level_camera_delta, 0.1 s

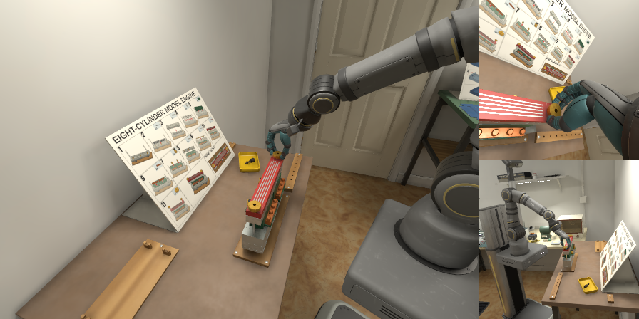R 104 352 572, 1 100 -1, -59 2 81, 21, tips 13 24 104, 21 57 105, 5 57 105. Base. Camera 521, -1 54 84, 100 1 0

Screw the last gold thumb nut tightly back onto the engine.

R499499503502564500485t502513496i498493498m500493498 B500500500
